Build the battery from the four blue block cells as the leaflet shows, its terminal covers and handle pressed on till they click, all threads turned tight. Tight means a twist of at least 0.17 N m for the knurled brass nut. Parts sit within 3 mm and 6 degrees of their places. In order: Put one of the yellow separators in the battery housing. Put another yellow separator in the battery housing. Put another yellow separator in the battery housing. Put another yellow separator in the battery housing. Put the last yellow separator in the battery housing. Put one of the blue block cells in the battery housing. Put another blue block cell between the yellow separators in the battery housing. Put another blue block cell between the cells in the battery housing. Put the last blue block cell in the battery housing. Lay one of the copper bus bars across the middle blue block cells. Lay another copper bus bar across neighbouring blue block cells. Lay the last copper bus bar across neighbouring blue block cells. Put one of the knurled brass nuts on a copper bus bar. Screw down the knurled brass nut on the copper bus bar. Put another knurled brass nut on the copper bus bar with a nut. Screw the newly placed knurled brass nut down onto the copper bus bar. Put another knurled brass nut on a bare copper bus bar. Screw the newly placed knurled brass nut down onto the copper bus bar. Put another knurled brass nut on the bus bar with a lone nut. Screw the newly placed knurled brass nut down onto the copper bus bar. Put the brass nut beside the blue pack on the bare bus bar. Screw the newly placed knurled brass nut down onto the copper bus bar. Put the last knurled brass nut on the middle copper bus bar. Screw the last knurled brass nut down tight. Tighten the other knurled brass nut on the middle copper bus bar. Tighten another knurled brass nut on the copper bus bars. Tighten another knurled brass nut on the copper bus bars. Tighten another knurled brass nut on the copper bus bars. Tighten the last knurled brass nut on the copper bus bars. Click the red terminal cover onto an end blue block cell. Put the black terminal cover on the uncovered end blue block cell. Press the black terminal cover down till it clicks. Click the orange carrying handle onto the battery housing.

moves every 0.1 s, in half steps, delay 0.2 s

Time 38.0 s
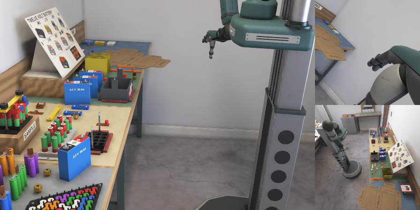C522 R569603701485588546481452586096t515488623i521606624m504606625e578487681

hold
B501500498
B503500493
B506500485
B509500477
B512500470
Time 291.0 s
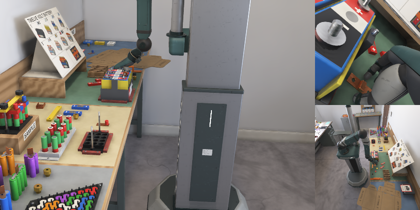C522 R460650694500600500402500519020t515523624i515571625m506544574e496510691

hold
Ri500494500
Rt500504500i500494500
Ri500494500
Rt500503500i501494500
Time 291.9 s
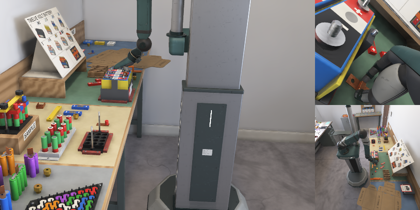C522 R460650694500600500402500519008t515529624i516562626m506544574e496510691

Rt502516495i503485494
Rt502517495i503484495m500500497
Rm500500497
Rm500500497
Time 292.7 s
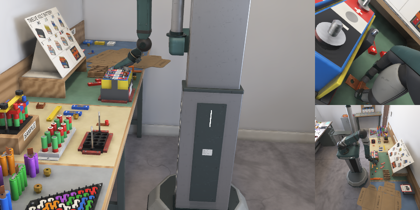C522 R460650694500600500402500519007t515530624i517560626m506544568e496510691

R497416494500498500500m500500497
R491398489500496500500
R488388483500494500500
R479398467500490500500
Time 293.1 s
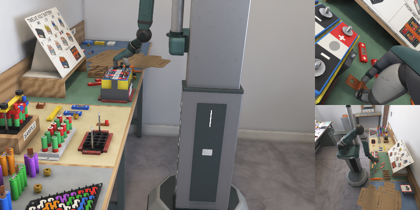C522 R459636694500600500402500518007t515530624i517560626m507544564e503499690

R464424445500486500500
R457458435499484499500
R460486438499484499500
R474498454500488500500
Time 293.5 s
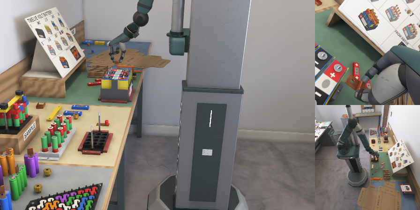C522 R453617685500600500400500510007t515530624i516560626m507544564e517485683

hold
R498500493
hold
hold
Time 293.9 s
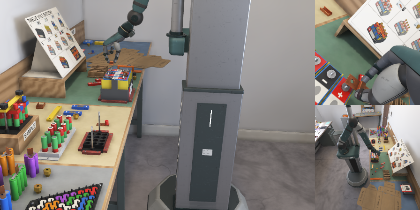C522 R449617678500600500400500503007t515530624i516560626m507544564e516485679

Rt503517495m500501499 B496500499
B483500498
B467500496
B455500495
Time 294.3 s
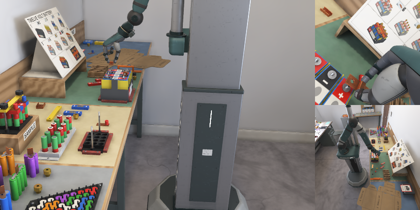C522 R449617677500600500400500503007t516530624i516560626m507545563e516485679

B451500494
B455500495
B467500496
B484500498
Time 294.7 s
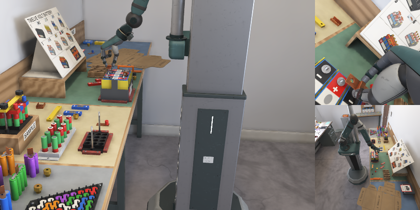C522 R448617660500600500400500505007t516530624i516560626m507545563e516485663

hold
hold
hold
hold
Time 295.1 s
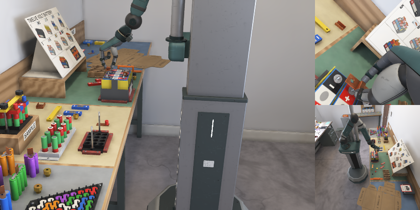C522 R448617655500600500400500505007t516530624i516560626m507545563e515485654

hold
hold
R499500483497502500500
R500498467493502499500
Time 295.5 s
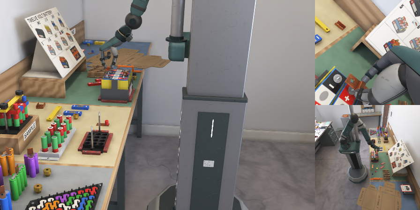C522 R448617655500600500400500505007t516530624i516560626m507545563e515485655

R500498473
hold
R500500497499500501500
hold
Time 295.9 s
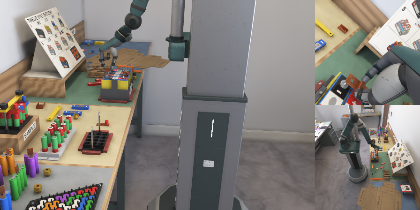C522 R448617650501600497400501506007t516530624i516560626m507545563e515485653

hold
R499514499500498500500
R497524497501496501500
R498520496
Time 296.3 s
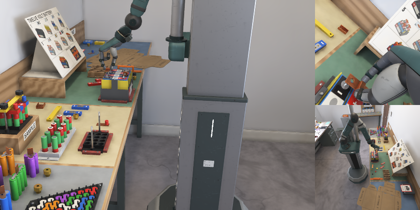C522 R448617650500600497400500506007t516530624i516560626m507545563e515485653

hold
R503500500500500500500
hold
hold
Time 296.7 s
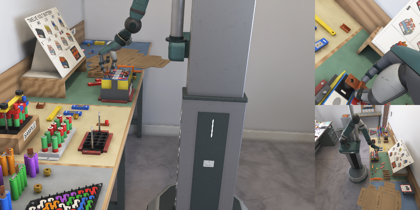C522 R448620649500600498400500504007t516530624i516560626m507545563e512487652

R500502500
R501506501
R501508501
R501510501
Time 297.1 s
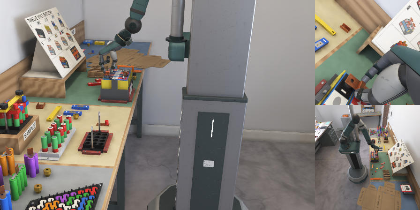C522 R448621649500600498400500505007t516530624i516560626m507545563e512487652

R500512500
R500512500
hold
hold
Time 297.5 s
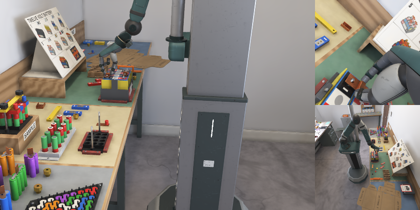C522 R448623649500600498400500505007t516530624i516560626m507545563e511489653

hold
Rt502512496i501489496
Rt501504499i500496499
Rt500499500i500501500
Rt499497500i500503500
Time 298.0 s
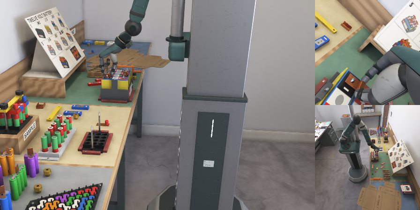C522 R448623649500600498400500505007t516530624i516560626m507545563e510489653

Rt499495500i500505500
Rt499493500i500509500m500498503
Rt499497500i499506500m500499504
Rm500499508
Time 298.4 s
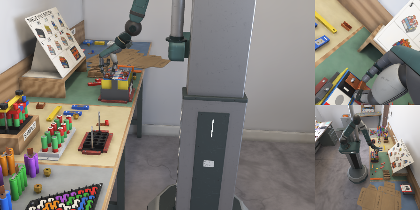C522 R448624649500600498400500505012t516527624i516563626m507545563e510489653

Rm500499507
Rm500500503
Rm500500502
Rm500500502
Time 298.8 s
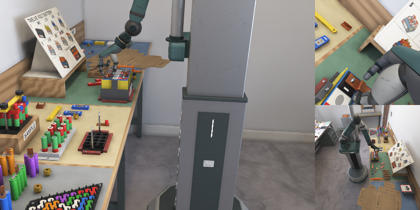C522 R448624649500600498400500505018t515524624i515569626m507543570e510489653

hold
R501496501t500498500i500502500m500500502
R500482503
R502466510503500500500
R510468539506500500500
R518478569510502501500
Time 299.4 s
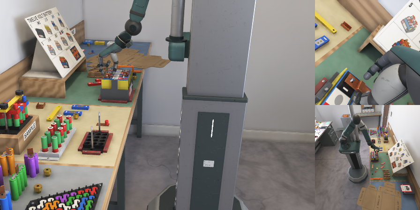C522 R448622650500600498400500505019t515523624i515571626m507543574e511488653

R525490594513504501500
R532496606517504499500
R541500612517504499500
R548504610518504498500
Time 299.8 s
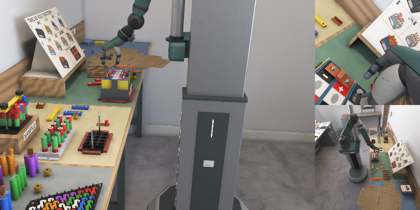C522 R451617662499600504400499506020t515522624i515571626m507543574e516484658

R552518606518504498500
R553538599517504497500
R547566582514504497500
R541586565511504497500
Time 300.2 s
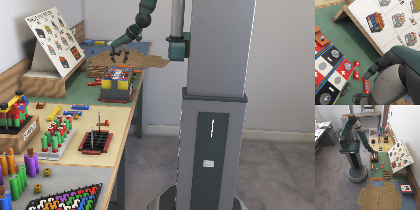C522 R460618684500599517400499509020t515522624i515571626m507543574e519484667

R533592547510502498500
R525584534507502498500
R519566523506502500500
R513548518
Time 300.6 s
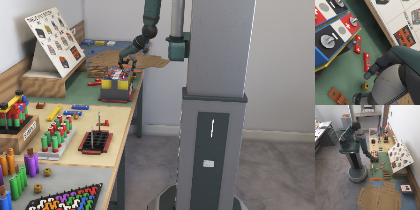C522 R468634698503597525401500512020t515522624i515571626m507543574e510496679

R509526508
R503508503
hold
hold
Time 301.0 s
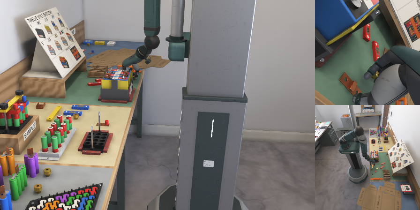C522 R471645702503596527401500512020t515522624i515571626m507543574e504506685

R500512497500498500500
R500522494
R501526496
R501522499
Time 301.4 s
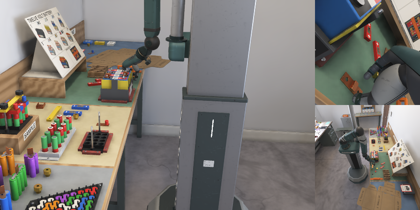C522 R471647702503596528401500512020t515522624i515571626m507543574e504506685

hold
R500504500
hold
hold
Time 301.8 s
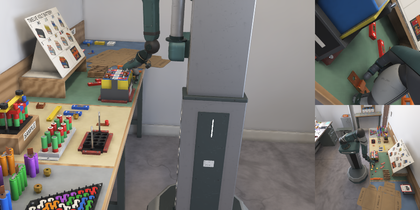C522 R471650701503596528401500512020t515522624i515571626m507543574e501511686

Rt500505500i500494500
hold
Rt500505500i500493500
Rt500504500i501493500
Rt500504500i501493500
Rt500504500i501492499
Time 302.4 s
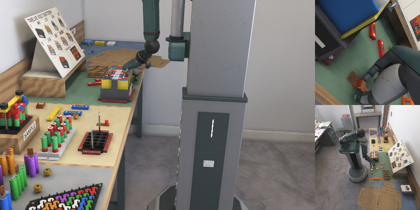C522 R471650701503596528401500512013t515527624i515567626m507543574e501511686

Rt500504500i501492499
Rt500502499i501495498
Rt501508498i502490497m500500498
Rt501514496i502485495m500500497
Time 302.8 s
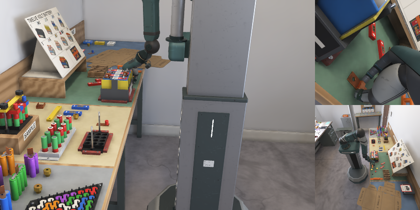C522 R471650701503596528401500512008t515530625i515562626m507543574e501511686

Rt501516495i502484494m500500497
Rt501516495i502483494m500500497
Rt501515496i502485495m500500497
Rt501513496i502487496m500500497
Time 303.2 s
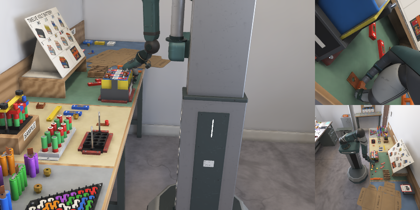C522 R471650701503596528401500512006t515530624i516560626m507543571e501511686

Rt502515496i503485495m500500497
R500498500t502516495i503484494m500500497
R500480500m500500497
R496460502t502514496i502486495m500500497
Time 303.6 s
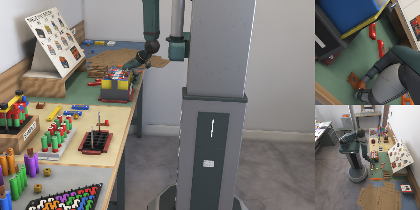C522 R471650701503596528401500512006t515530624i516560626m507543568e501511686

R482438505500498500500t501509498i501491498
R468426508t501507498i501493498m500501498
R451418512500496500500i501492498
R441418513500496500500
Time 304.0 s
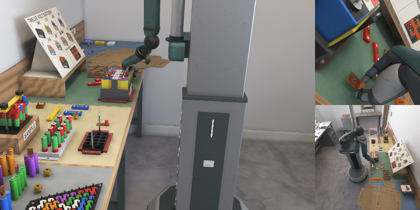C522 R470643702503596528401500511007t515530624i516560626m507544564e505504683

R441420513500496500500
R445426512t501509498i501490497
R456442509500498500500t501511497i501489496
R469460507500498500500t501508498i501492497
